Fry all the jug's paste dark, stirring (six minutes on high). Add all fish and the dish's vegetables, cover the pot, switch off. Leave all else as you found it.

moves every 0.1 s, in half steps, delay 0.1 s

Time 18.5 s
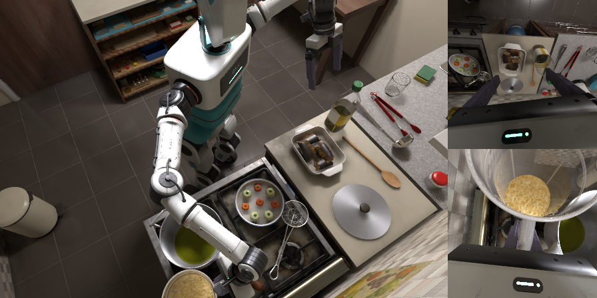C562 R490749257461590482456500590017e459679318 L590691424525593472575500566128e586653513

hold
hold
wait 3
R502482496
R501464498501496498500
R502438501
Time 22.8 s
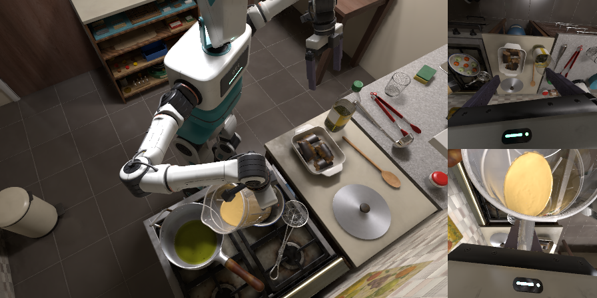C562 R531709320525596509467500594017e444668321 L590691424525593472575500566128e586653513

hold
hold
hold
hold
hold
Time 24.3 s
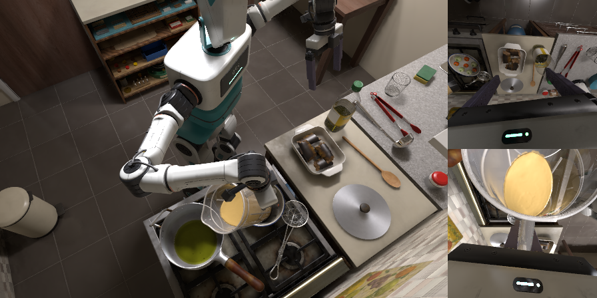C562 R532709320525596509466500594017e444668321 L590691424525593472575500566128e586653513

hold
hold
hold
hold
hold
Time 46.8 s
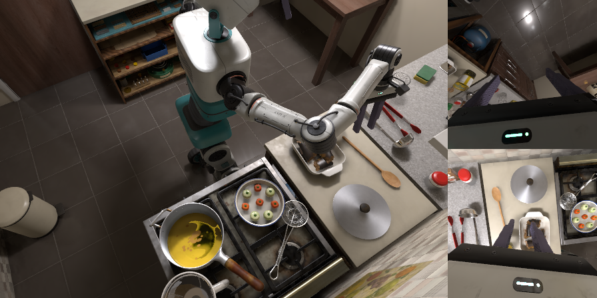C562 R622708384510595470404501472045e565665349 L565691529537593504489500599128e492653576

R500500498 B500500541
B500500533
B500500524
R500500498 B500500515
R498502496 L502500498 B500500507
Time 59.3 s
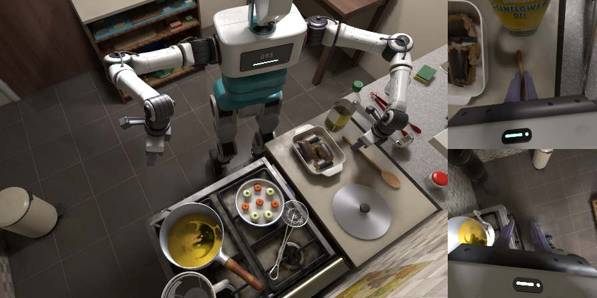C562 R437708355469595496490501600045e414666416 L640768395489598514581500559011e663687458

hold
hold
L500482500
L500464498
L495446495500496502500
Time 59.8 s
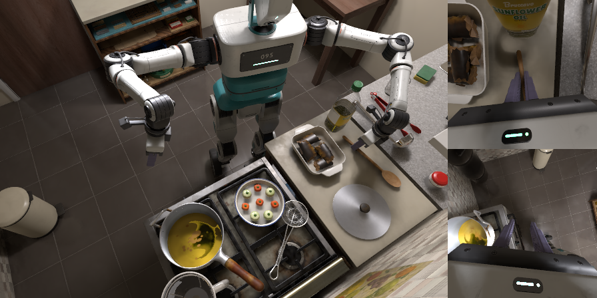C562 R437708355469595496490501600045e414666416 L640767396489598514581500559011e663686458

L485436491499492506500e498474500
L467430480499486514500
L451426466498480522500
L442424461499476526500
L440422460499474526500
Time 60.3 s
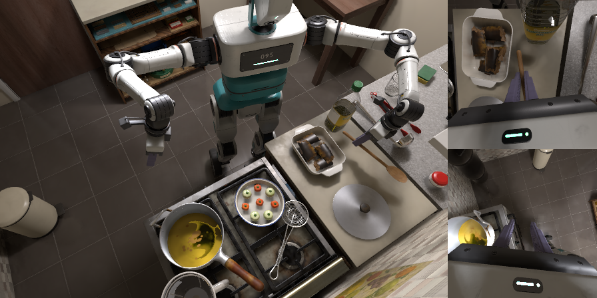C562 R437708355469595496490501600045e414666416 L632747390475596511572511568011e662681457

L442422461497474526500
L443422459497474528500
L443422457499476528500e488484486
L443420457499476528500e488482486
L443420457499476528500
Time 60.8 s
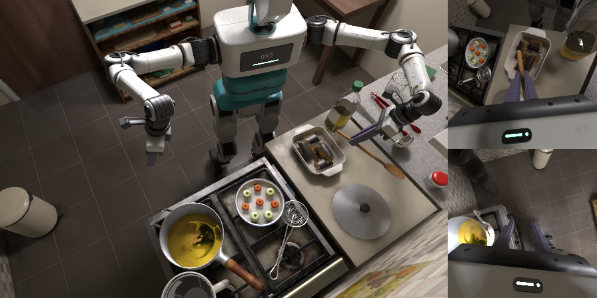C562 R437708355469595496490501600045e414666416 L618727380452588502551526582011e659677452

L443420457499476528500
L443420455499476528500
L443418455499476528500
L445418455501476529500
L446418453501476529500
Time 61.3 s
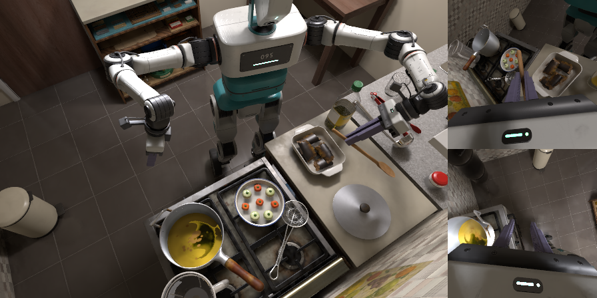C562 R437708355469595496490501600045e414666416 L601703366430570487520537591011e656675448

L446418453498478530500e488488486
L444418453498478530500e488486488
L444418451500478531500e487490485
L444416451500478531500e485492483
L446416451500480531500e485494485
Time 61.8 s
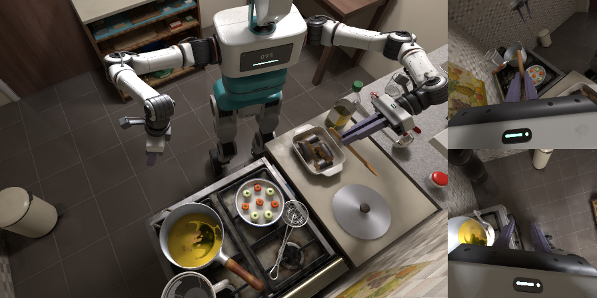C562 R437708355469595496490501600045e414666416 L585680353418549471490537592011e652671443

L448416452500480533500e483492481
L446418451502480533500
L446418449502480533500
L446418449500482533500
L447418449500482533500
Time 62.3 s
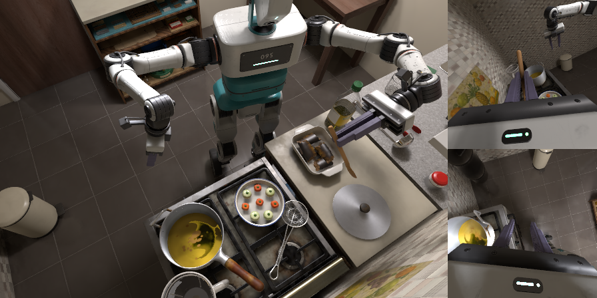C562 R437708355469595496490501600045e414666416 L570657339413524456463528589011e646669437

L446418449502482533500
L446418449502484533500
L447420447500484535500
L448424450500484535500
L456432455500488531500
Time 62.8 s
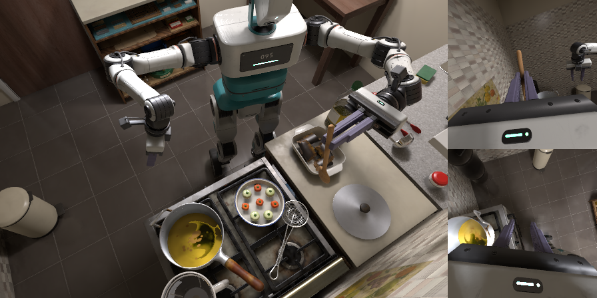C562 R437708355469595496490501600045e414666416 L556635325418497443443512582011e636667429

L462442462501490525500
L473460472501492518500
L483472483499494514500
L494488491
hold
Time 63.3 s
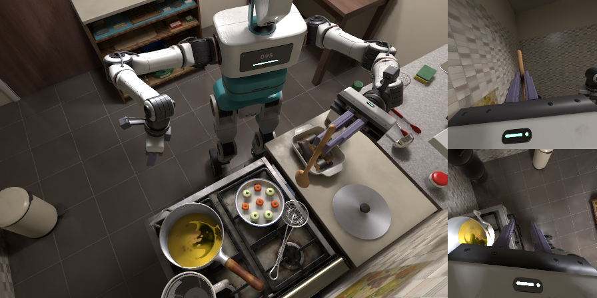C562 R437708355469595496490501600045e414666416 L548623317424483438437500577011e625665423

hold
hold
hold
hold
hold
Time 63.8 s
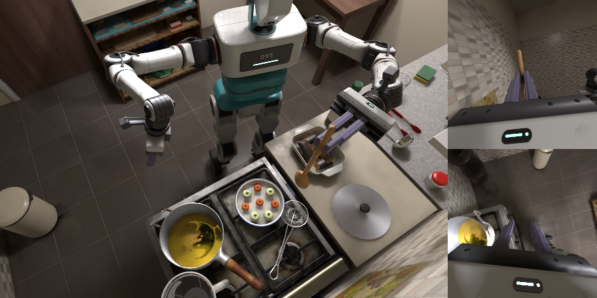C562 R437708355469595496490501600045e414666416 L548623317424483437436500577011e625666422

hold
hold
B500500498
B500500493
B500500485
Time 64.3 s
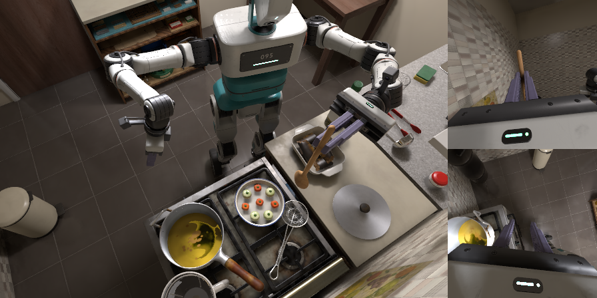C562 R436708356469595496491501600045e414666416 L547623317424483438437500578011e625665422

B500500477
L496500501 B500500469
R498500502 B500500462
B500500455
B500500448
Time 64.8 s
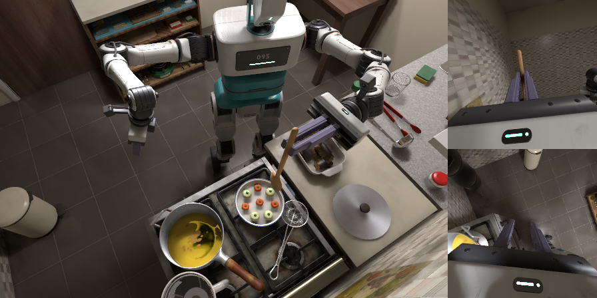C562 R422708367469595499502501600045e408666428 L528623316417483447446500584011e618665413

L498500500 B500500442
B500500437
R498500502 B500500433
B500500429
L498498502 B500500425
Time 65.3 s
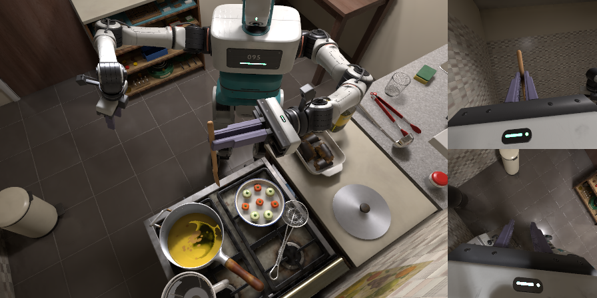C562 R400708393469595506523501597045e398666457 L492623320408483465465500594011e599665395

B500500422
B500500420
B500500418
B500500418
B500500419
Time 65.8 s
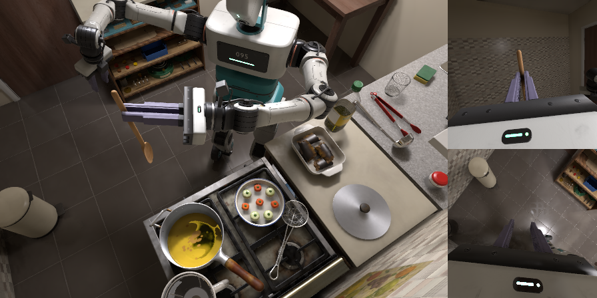C562 R376708441473595515553501585045e395666498 L440623342402483498498500600011e569665379

B500500420
B500500421
B500500424
B500500427
L501500499 B500500431
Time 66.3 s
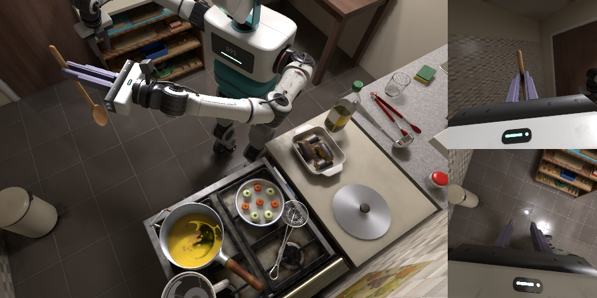C562 R370708489479595523576501565045e406666538 L401623376405483527527500596011e535665372

B500500436
B500500441
B500500447
R501500498 L501500498 B500500454
B500500461
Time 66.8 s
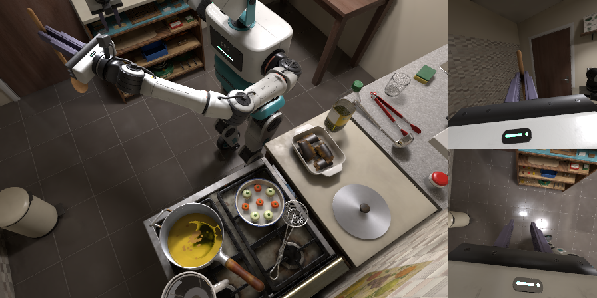C562 R375708525485595527589501546045e422666566 L380623408414483548549500587011e508665374

R499500497 L502500497 B500500467
B500500475
B500500483
R499500497 L502500496 B500500491
B503500497
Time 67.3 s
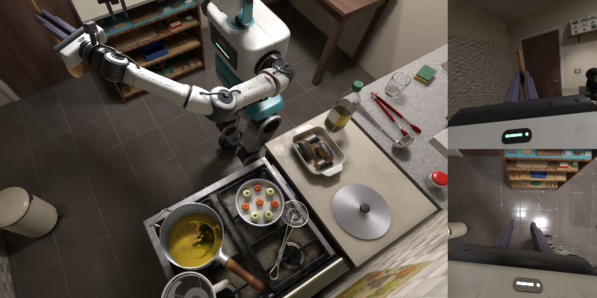C562 R380708540487595528593501536045e431666577 L373623423419483556557500582011e496665377

B513500500
B528500500
B542500500
B552500500
B556500500
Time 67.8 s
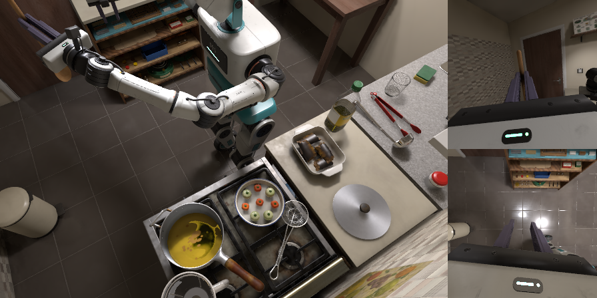C562 R368708533487595528593502536045e422666572 L361623416419483556557500582011e486665371

B554500500
B547500500
B536500500
B522500500
B508500501
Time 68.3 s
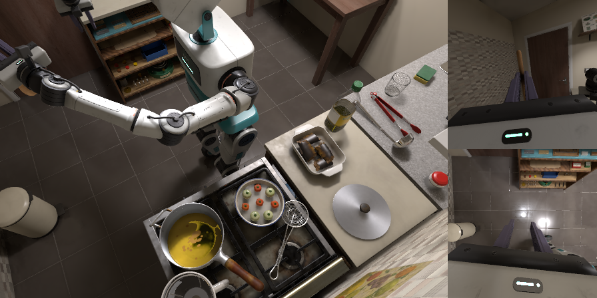C562 R345708520488595529593501536045e399666559 L338623403419483556557500582011e462666358

R505496503 B500500506
B498500515
B499500525
B500500533
R499500497 L500500496 B500500542
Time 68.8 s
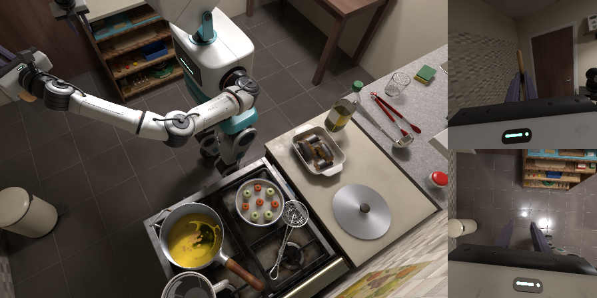C562 R342708512486595528591501541045e393666554 L342623394416483552552500585011e465665355

R501500498 B501500550
B501500557
R499500497 B500500562
L501500498 B500500568
B500500573
